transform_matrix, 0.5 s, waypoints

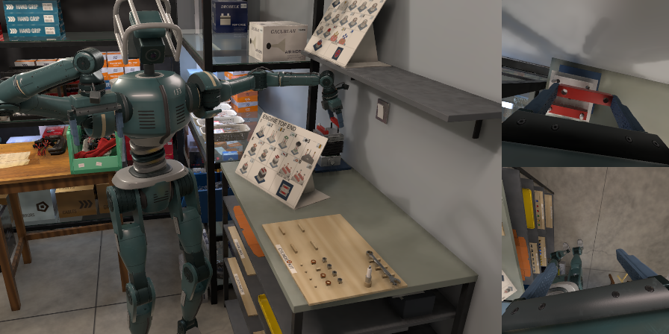R 359 -298 418, 0 0 -100, 0 -100 0, 110. L 180 815 228, 5 34 -94, 94 -34 -7, 93. Base. Camera 1571 -633 842, -75 53 -40, 57 82 1
right matrix: 1.000 0.000 -0.001 0.359 0.000 -1.000 0.001 -0.298 -0.001 -0.001 -1.000 0.418; gripper: 0.110
left matrix: 0.340 0.939 0.048 0.180 0.880 -0.336 0.337 0.815 0.332 -0.073 -0.940 0.228; gripper: 0.093
base: 0.000 0.000 0.000

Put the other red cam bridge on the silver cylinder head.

right matrix: 1.000 0.000 -0.001 0.360 0.000 -1.000 0.000 -0.298 -0.001 0.000 -1.000 0.418
left matrix: 0.330 0.940 0.089 0.148 0.920 -0.341 0.192 0.834 0.211 0.018 -0.977 0.225; gripper: 0.089
